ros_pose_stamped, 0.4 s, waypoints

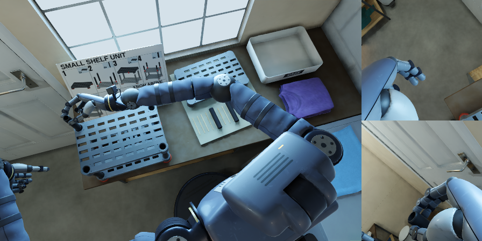R 571 354 1208, -26 96 -13, 97 26 -1, 17, tips 15 30 125, 24 62 126, 6 62 125, -10 43 56, -22 42 50. L 467 530 1166, -11 -46 -88, -20 -86 47, 72, tips 15 -3 124, 24 -90 125, 6 -90 125, -10 -40 66, -21 -39 60. Base. Camera 135 170 1976, 29 -17 -94, -51 -86 0
right_pose: {position: {x: 0.5708, y: 0.3542, z: 1.2081}, orientation: {x: -0.460, y: -0.594, z: -0.398, w: 0.526}}
right_gripper: {position: 0.0166}
right_thumb: {thumb_x: 0.0154, thumb_y: 0.0305, thumb_z: 0.1246}
right_index: {index_x: 0.0239, index_y: 0.0618, index_z: 0.1256}
right_middle: {middle_x: 0.0064, middle_y: 0.0625, middle_z: 0.1250}
right_ring: {ring_x: -0.0104, ring_y: 0.0432, ring_z: 0.0556}
right_little: {little_x: -0.0222, little_y: 0.0416, little_z: 0.0505}
left_pose: {position: {x: 0.4667, y: 0.5305, z: 1.1662}, orientation: {x: 0.963, y: -0.113, z: -0.028, w: 0.242}}
left_gripper: {position: 0.0720}
left_thumb: {thumb_x: 0.0149, thumb_y: -0.0031, thumb_z: 0.1242}
left_index: {index_x: 0.0235, index_y: -0.0900, index_z: 0.1254}
left_middle: {middle_x: 0.0060, middle_y: -0.0902, middle_z: 0.1251}
left_ring: {ring_x: -0.0100, ring_y: -0.0403, ring_z: 0.0661}
left_little: {little_x: -0.0211, little_y: -0.0391, little_z: 0.0596}
base: {forward: 0.0000, left: 0.0000, turn_left: 0.000}

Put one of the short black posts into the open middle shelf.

right_pose: {position: {x: 0.5706, y: 0.3542, z: 1.1903}, orientation: {x: -0.460, y: -0.593, z: -0.398, w: 0.527}}
right_gripper: {position: 0.0020}
right_thumb: {thumb_x: 0.0177, thumb_y: 0.0455, thumb_z: 0.1205}
right_index: {index_x: 0.0225, index_y: 0.0530, index_z: 0.1229}
right_middle: {middle_x: 0.0058, middle_y: 0.0559, middle_z: 0.1223}
right_ring: {ring_x: -0.0106, ring_y: 0.0434, ring_z: 0.0555}
right_little: {little_x: -0.0216, little_y: 0.0416, little_z: 0.0509}
left_pose: {position: {x: 0.4665, y: 0.5308, z: 1.1661}, orientation: {x: 0.963, y: -0.113, z: -0.028, w: 0.241}}
left_gripper: {position: 0.0715}
left_thumb: {thumb_x: 0.0148, thumb_y: -0.0029, thumb_z: 0.1242}
left_index: {index_x: 0.0235, index_y: -0.0904, index_z: 0.1255}
left_middle: {middle_x: 0.0059, middle_y: -0.0907, middle_z: 0.1251}
left_ring: {ring_x: -0.0101, ring_y: -0.0403, ring_z: 0.0661}
left_little: {little_x: -0.0209, little_y: -0.0390, little_z: 0.0597}
